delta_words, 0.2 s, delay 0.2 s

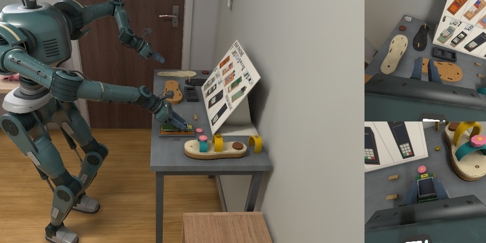R 33 703 1061, 79 62 4, 6 -1 -100, 40. L -76 602 1491, 81 57 11, 13 0 -99, 15. Base. Camera 749, 3 55 84, 100 -5 0

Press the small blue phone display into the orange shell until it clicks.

R down 2 tipaway 1 close 8 L right 3 down 1 near 1 tipaway 0
